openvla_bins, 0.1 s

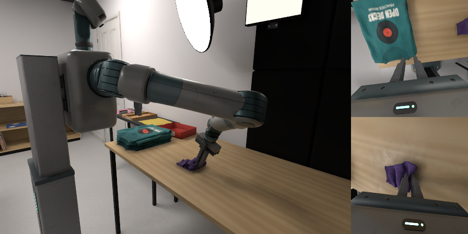R 126 253 1069, -26 84 48, 62 53 -58, 10. L -241 -23 1281, -1 97 23, 65 18 -74, 30. Base. Camera 512, 0 -97 -22

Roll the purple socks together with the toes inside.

127 126 128 122 129 122 13 128 128 128 128 128 128 59 128 128 128
